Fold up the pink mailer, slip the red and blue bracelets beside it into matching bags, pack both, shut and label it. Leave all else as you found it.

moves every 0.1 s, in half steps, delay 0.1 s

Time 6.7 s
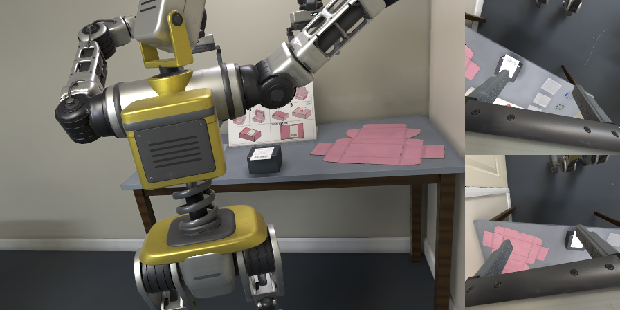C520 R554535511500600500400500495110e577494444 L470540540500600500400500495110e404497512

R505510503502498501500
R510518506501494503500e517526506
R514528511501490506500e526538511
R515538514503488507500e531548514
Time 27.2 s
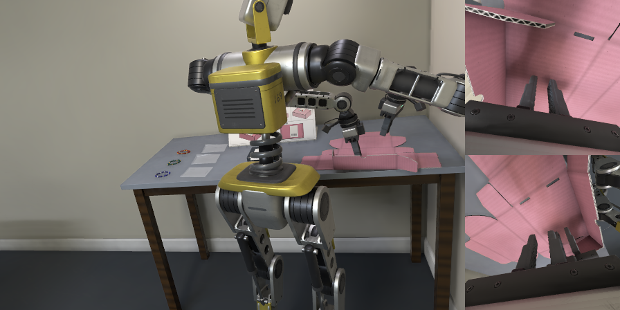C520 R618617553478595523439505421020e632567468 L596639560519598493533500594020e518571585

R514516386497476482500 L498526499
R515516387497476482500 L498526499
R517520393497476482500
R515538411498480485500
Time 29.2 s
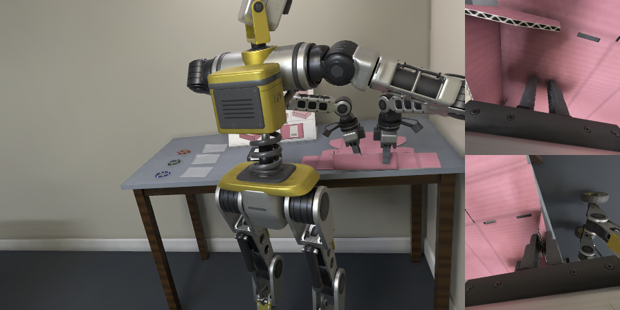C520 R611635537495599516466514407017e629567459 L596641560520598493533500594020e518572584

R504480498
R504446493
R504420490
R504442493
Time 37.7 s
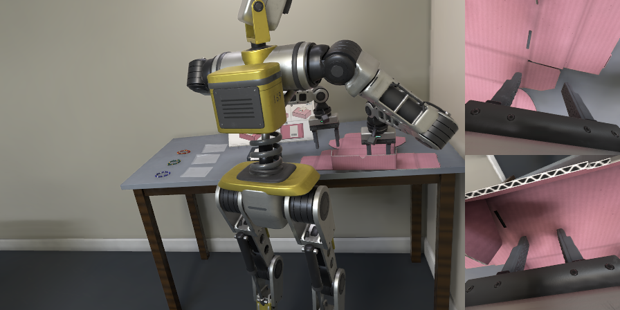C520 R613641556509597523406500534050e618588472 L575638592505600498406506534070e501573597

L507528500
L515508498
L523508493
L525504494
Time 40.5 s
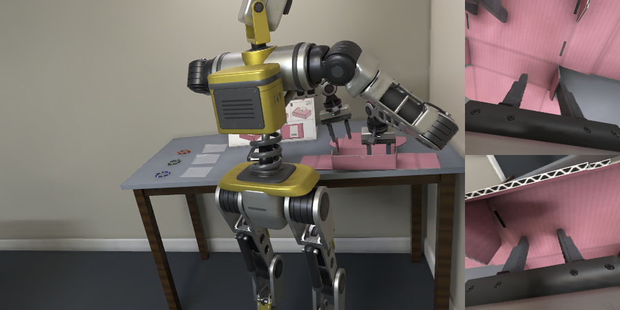C520 R613641556509597524406500535050e618588472 L590628587518598493408519534041e508571594

L538520488495500485490
L531532491495500485500
L525538494494500487500e500516488
L518540494494500487500e494516491
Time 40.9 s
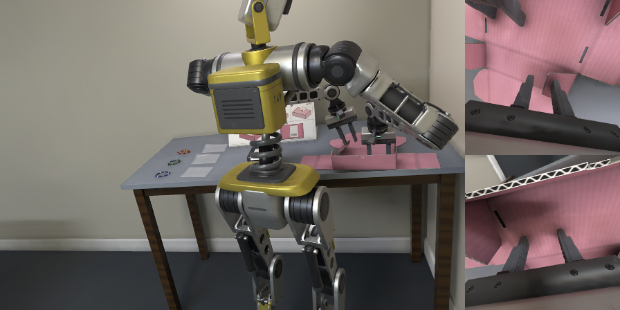C520 R613641556509597524406500535050e618588472 L597633584528595490410530533030e510574591

L514538497496500488500
L507528500498500492500
L504514500
hold
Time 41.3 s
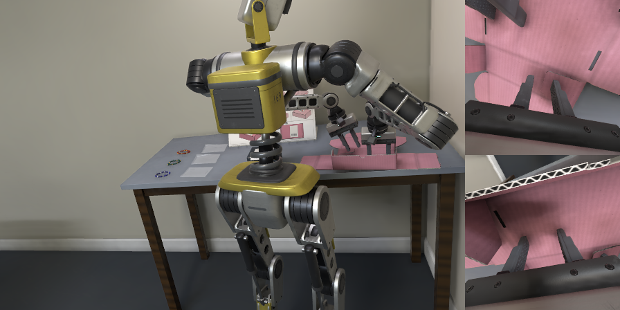C520 R613641556509597524406500535050e618588472 L599638584535593487413537532031e509577589

L503508502
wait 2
L505466508498500499470
L507428516500500500500
L499414525510504506500
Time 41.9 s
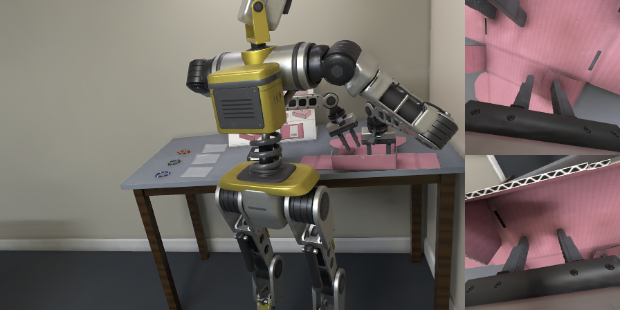C520 R613641556509597524406500535050e618588472 L599638584535593487413537532030e508576590

L485430533524512515500
L466460547544522525500
L453490560558528531500
L457520558554524531500e513470506
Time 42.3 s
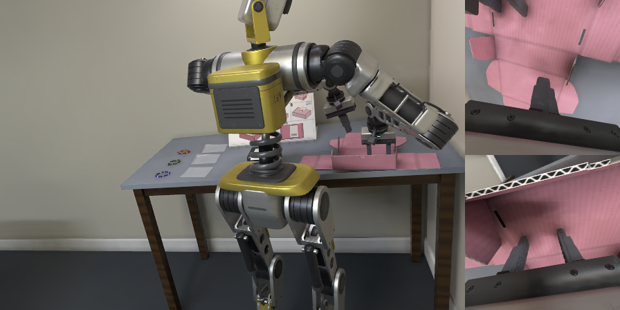C520 R613641556509597524406500535050e618588472 L595621591526597501413522545000e510567595

L472542549542518523500e514488497
L490560536522510514500
L501566522
L499540497503500499500
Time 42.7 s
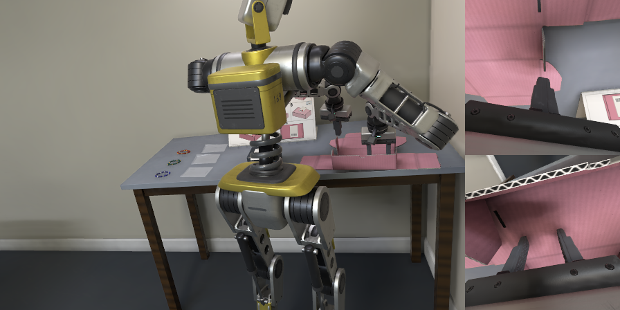C520 R613641556509597524406500535050e618588472 L589628601511595529419492559000e512565595

L493504477504500498500
L488480469507500497500
L489476468508500498500
L489478460508500498500
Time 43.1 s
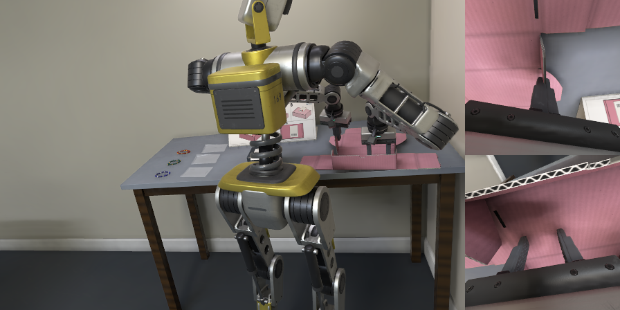C520 R613641556509597524406500535050e618588472 L588632599512594532419491558000e511567594

L488480455509500496500
L484484453509500496500
L485486460509500496500e502496501
L486496458509500496500e505498496
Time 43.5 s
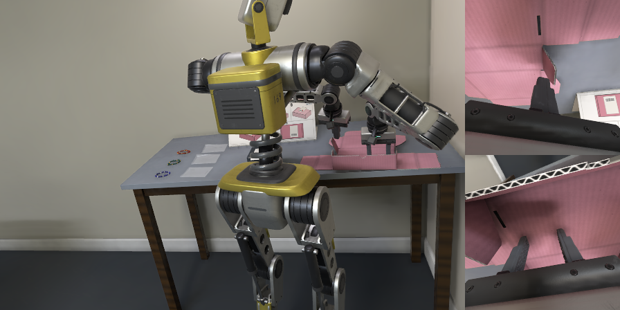C520 R613641556509597524406500534050e618588472 L584626590516590540419488558000e510567595

L487502457511500497500
L486510458511500497500
L487514464509500496500
L493514477
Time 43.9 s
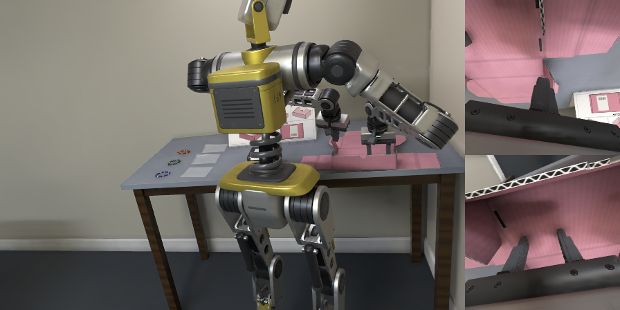C520 R613641556509597524406500534050e618588472 L581625581518587546419486557000e511567594

L499512490503500499500
L501508498
hold
hold
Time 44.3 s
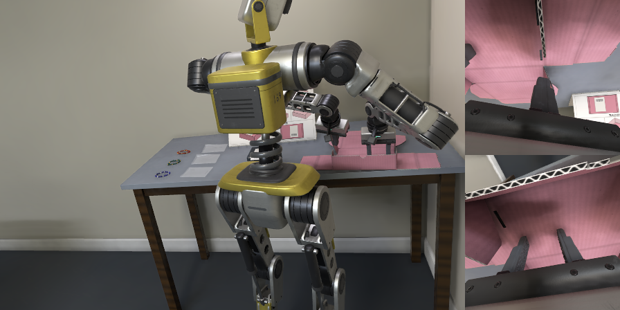C520 R613641556509597524406500534050e618588472 L579627577519585550418486556000e512569592

hold
L502462504
L501428506497498501540
L498434518482492503540e491468525
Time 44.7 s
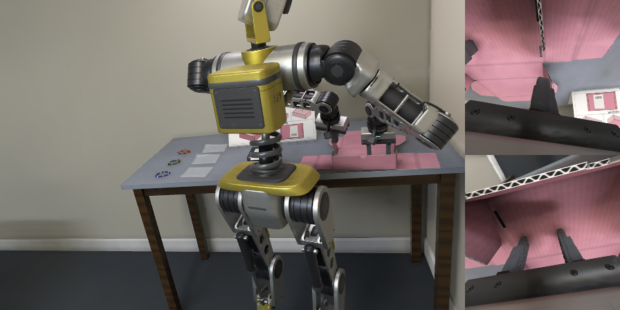C520 R613641556509597524406500534050e618588472 L579622577519585550418486556000e512568593

L496468533464484506540
L496498545451478507536
L494520548444474508500
L497536547444474508500
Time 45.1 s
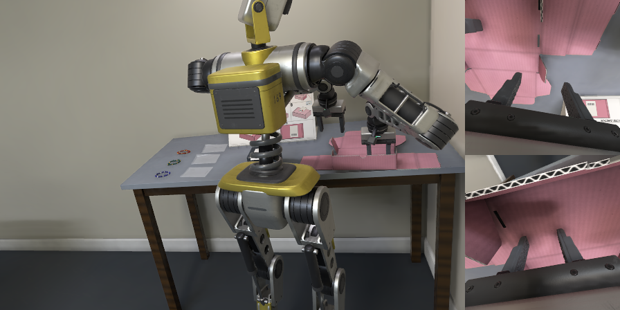C520 R613641556509597524406500534050e618588472 L578616584511596526412497548070e507565598

L499544539452478506500
L504552524470486503500
L508558510487494502500
L512562500
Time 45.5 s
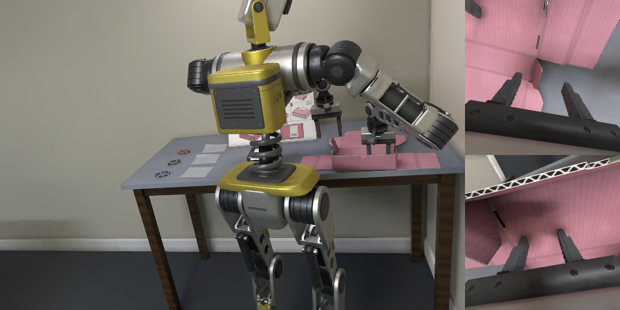C520 R613641556509597524406500534050e618588472 L578626590506600498406506535070e503570598

L514556497
L520524494499500494500
L529488492496500488490
L538472488494500487500e509488501
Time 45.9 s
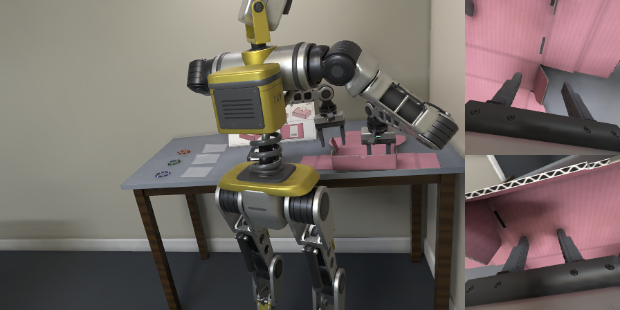C520 R613641556509597524406500534050e618588472 L581633589509600497407509535070e505574594

L544476485494500487488e517488496
L546486486496500488500
L543496487495500485490
L541510487495500485500
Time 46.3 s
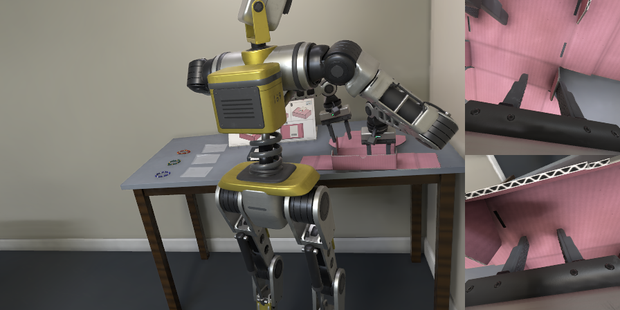C520 R613641556509597524406500534050e618588472 L589629586517598494408518534050e508572594

L538522488494500487490
L531532491494500487500
L523538493494500487500
L517540496496500488500
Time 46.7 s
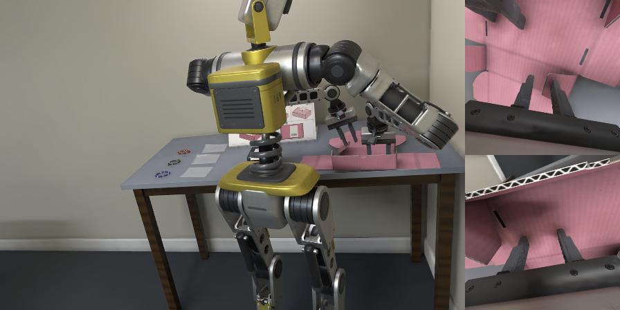C520 R613641556509597524406500534050e618588472 L596632584527596490410529533030e510575590

L514536497496500488500
L510524499496500491500
L504514500
hold
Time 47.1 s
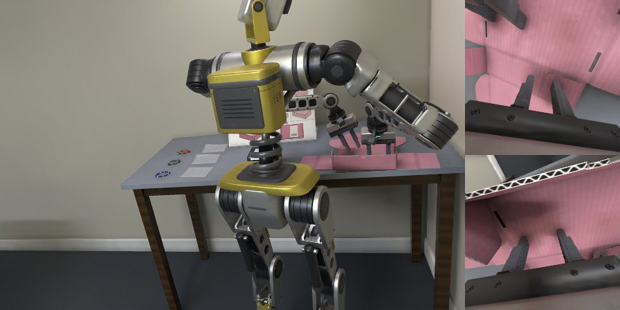C520 R613641556509597524406500534050e618588472 L598638583535593487413538532030e508579588

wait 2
L503510502
hold
L503504502500500500470
L507468507
L513428510500502500500
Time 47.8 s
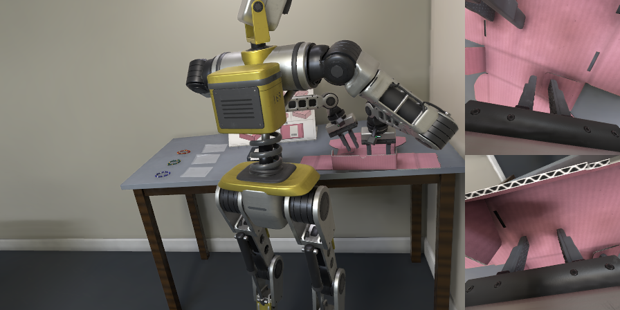C520 R613641556509597524406500534050e618588472 L598638583535593487413537532006e508579588

L504410521509504505500e507452530
L490424531520508513500
L467458550542518523500
L449492563557526533500
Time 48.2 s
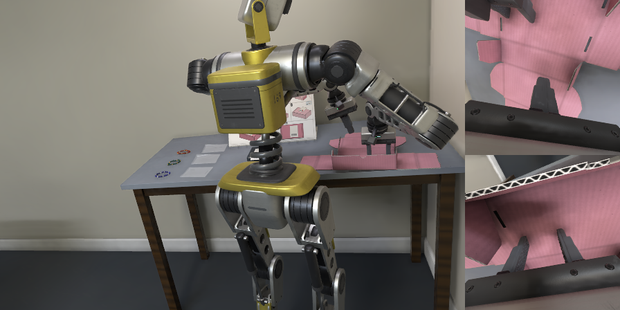C520 R613641556509597524406500534050e618588472 L598621588529596496413528540000e509570593

L450524566556524532500
L465544556544520525500
L486564538524512515500
L501568524
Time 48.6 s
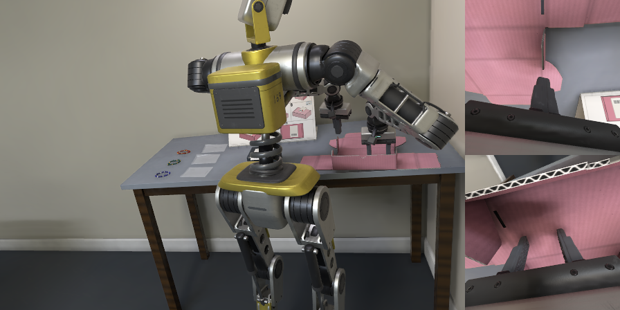C520 R613641556509597524406500534050e618588472 L588626600512595528419493558000e511565595

L506548513
hold
L502504501
L502502501
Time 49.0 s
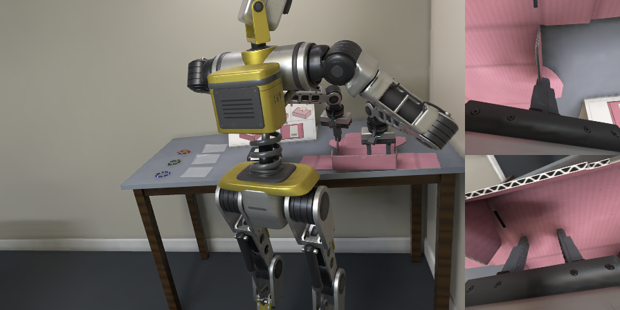C520 R613641556509597524406500534050e618588472 L589634602511595529419491559000e512569592

L502502501500496500500
L502502497499484494500e502498501
L501502491498476492500
L498494485500482493500
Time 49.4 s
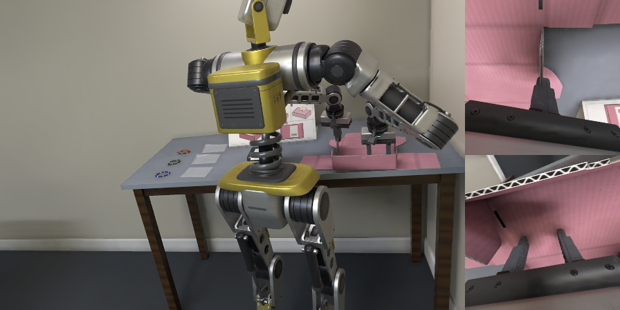C520 R613641556509597524406500534050e618588472 L588634601511595529415494552000e512568592

L495486478502492497500
L493478477507498497500
L492478471508500498500
L489478465509500496500
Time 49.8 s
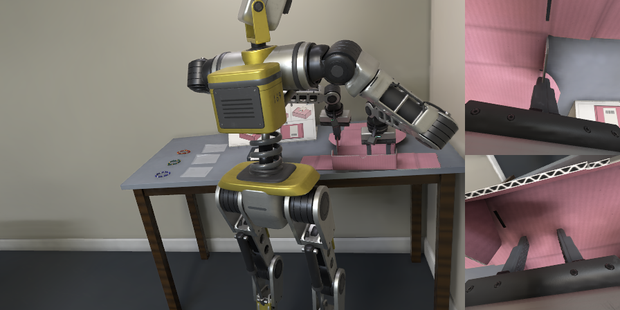C520 R613641556509597524406500534050e618588472 L587630597513593534412495547000e511569593

L488480462508500498500
L493488470504502500500
L497500482499502502500
hold
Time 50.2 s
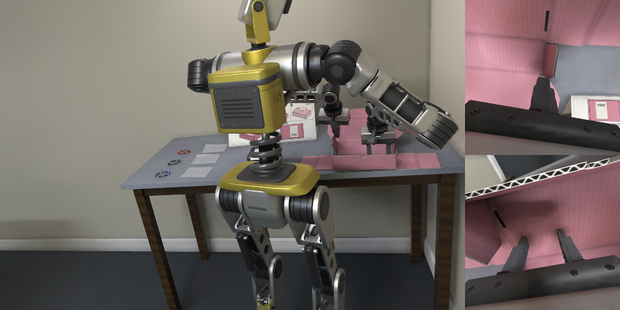C520 R613641556509597524406500534050e618588472 L585626592515591540412494547000e510568594

hold
L497506489496484495500
L494506482494468487500
L491506473496470488500e499514494
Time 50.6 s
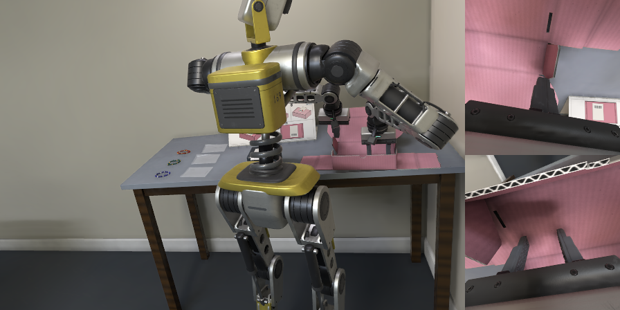C520 R613641556509597524406500534050e618588472 L585625591515590540408498540000e509569594

L488508467500480493500
L486512458503490495500
L485514456504498498500
L488516469502500501500
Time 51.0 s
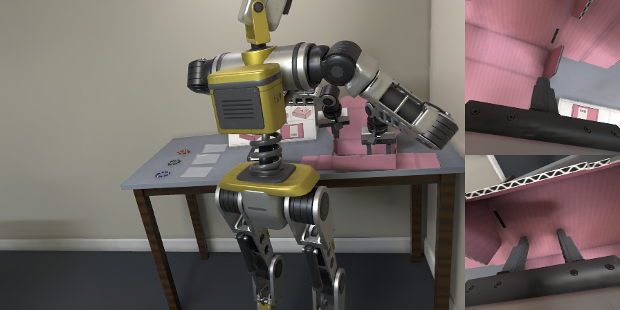C520 R613641556509597524406500534050e618588472 L582624585517588545404504528000e509571593

L496516488
hold
hold
L497518486502500501500
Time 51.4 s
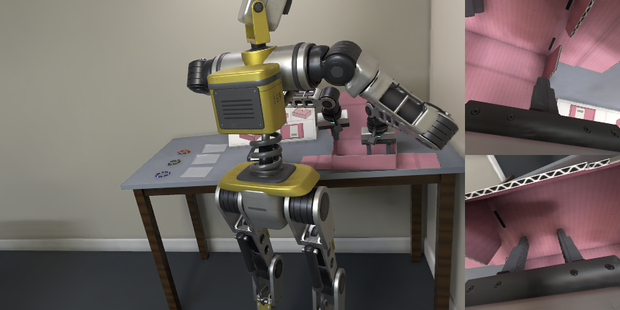C520 R613641556509597524406500534050e618588472 L581624582517587546404504528000e510572592

L495522474504500500500
L496526469506502499500
L497526475506502499500
L498522487
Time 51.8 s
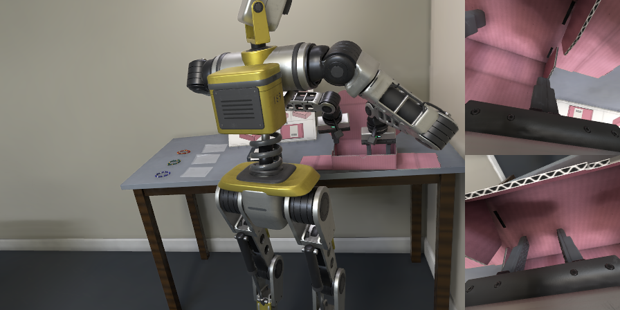C520 R613641556509597524406500534050e618588472 L580626577518585550404504528000e511574590

hold
L502512504
hold
R498522499497500501490
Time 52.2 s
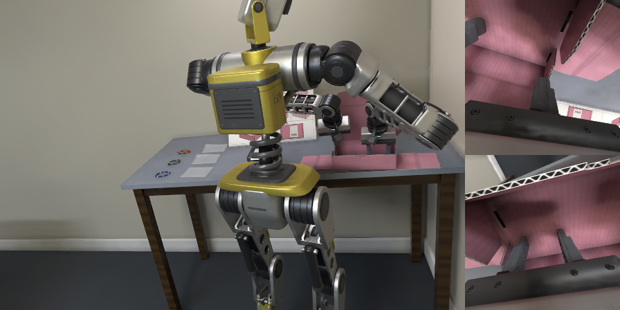C520 R613641556509597524406500534050e618588472 L580627575518584551404504528000e511575589

R500484500e509490505
R501442503
R506402506
R505400496506500499500
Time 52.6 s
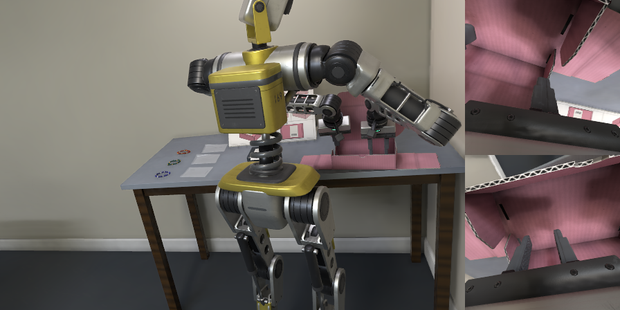C520 R613633557509597523406500534040e620586473 L581627576518584550404504528000e511575589

R517436473523502493500
R528476451540502485500e522416377
R527496444544502482500e525378372
R521500454537500485500e522372410
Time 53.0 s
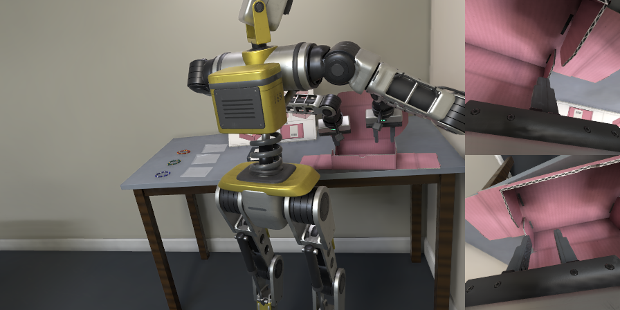C520 R617622550516590541407501536040e625576461 L581627576518584551404504528000e511575589

R518506464533500488500e516388447
R519510465531500488500
R516518474527498491500
R515548502518498494500
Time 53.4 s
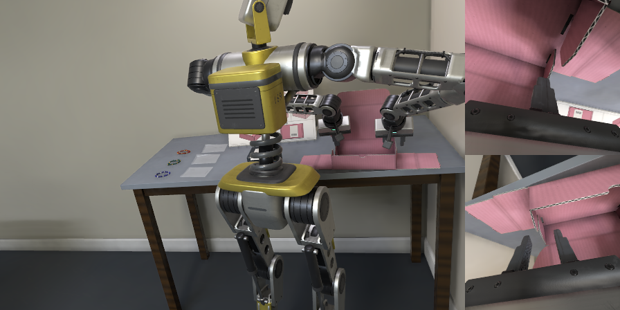C520 R621623541524575561407501536040e629551447 L581627575518584550404504528000e511575589

R520572529511500497500
R522566549
R523544559
R522530563
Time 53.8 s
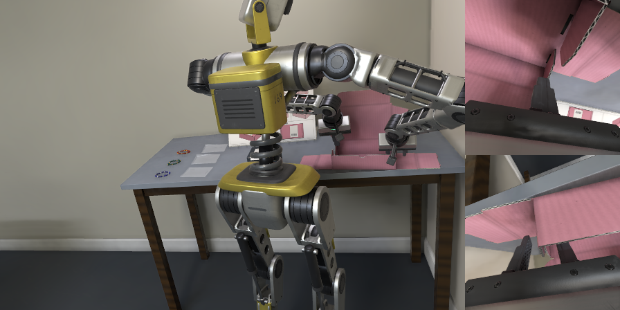C520 R625635548525570567407500536040e623565446 L580627576518584550404504528000e511575589

R521526558498500499460
R515518540
R506514520499500502500
hold
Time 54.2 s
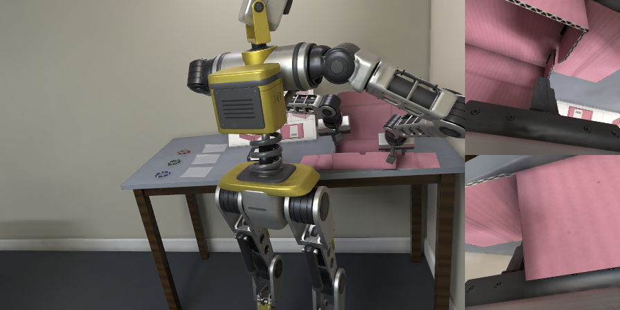C520 R628639558525571566406501535040e622575454 L580627576518584551404504528000e511575589

hold
R502508501
L494502499497500501540
L473476498493502503540
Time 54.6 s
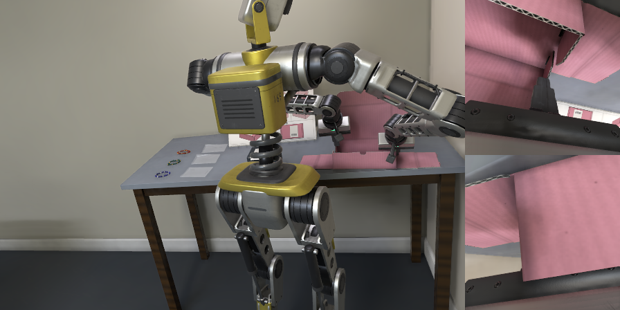C520 R628639559524571566406500535003e623575455 L580627576518584550404504528000e511575589

L448454496485504505540e461484540
L423466502474506508529e432488552
L408492512463508510500e405498554
L402508515458508511500e388504548
